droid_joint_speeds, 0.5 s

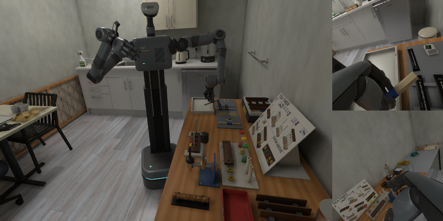R joints 31 47 2 133 77 -77 75, 513 -101 548, -6 83 -55, 100 6 -2, 96, tips 17 -13 122, 29 106 123, 6 107 125, -18 107 121. L joints 13 103 -69 113 -93 63 33, 182 446 82, 13 22 -97, 97 18 17, 12, tips 17 -32 123, 25 -61 124, 6 -60 124, -13 -42 57. Torso joints 780. Base. Camera 1582 -60 662, -91 8 -41, 11 99 -6

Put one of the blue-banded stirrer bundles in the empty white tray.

[0.00, 0.00, 0.00, 0.00, 0.00, 0.00, 0.00, 0.00, 0.000, 0.000, 0.000, 0.000, 0.000, 0.000, 0.000, 0.000, 0.000, 0.000, 0.000, 0.000, 0.21, -0.59, 0.00, -0.09, -0.29, 0.57, -0.40, 1.00, 0.000, 0.000, 0.000, 0.000, 0.000, 0.000, 0.000, 0.000, 0.000, 0.000, 0.000, 0.000, 0.000, 0.000, 0.000, 0.000]
